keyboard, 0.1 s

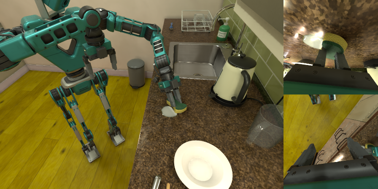R -178 359 555, 0 100 0, 81 0 59, 94. L 142 550 540, 31 82 -49, 85 0 52, 27. Camera 1441, -3 67 74, 100 5 0

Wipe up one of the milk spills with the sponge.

L> a9 f2 s6 x3
